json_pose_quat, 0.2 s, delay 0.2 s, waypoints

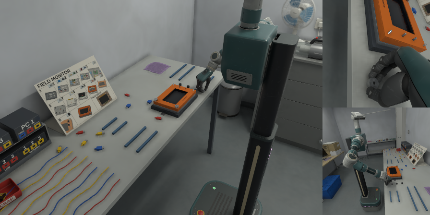R 354 -355 815, 0 0 -100, 50 87 0, 14, tips 15 31 124, 23 60 125, 6 60 126, -9 40 59, -21 40 54. Base. Camera -195 1072 1715, 43 -70 -57, -86 -51 -2
{"arm": {"position": [0.354, -0.355, 0.815], "rotation": [0.001, 0.258, 0.966, 0.000], "gripper": 0.014, "thumb": [0.015, 0.031, 0.124], "index": [0.023, 0.060, 0.125], "middle": [0.006, 0.060, 0.126], "ring": [-0.009, 0.040, 0.059], "little": [-0.021, 0.040, 0.054]}, "base": [0.000, 0.000, 0.000]}

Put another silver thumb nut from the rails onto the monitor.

{"arm": {"position": [0.354, -0.353, 0.867], "rotation": [0.001, -0.011, 1.000, 0.002], "gripper": 0.001, "thumb": [0.016, 0.044, 0.120], "index": [0.022, 0.054, 0.123], "middle": [0.006, 0.053, 0.122], "ring": [-0.009, 0.041, 0.057], "little": [-0.021, 0.041, 0.051]}}
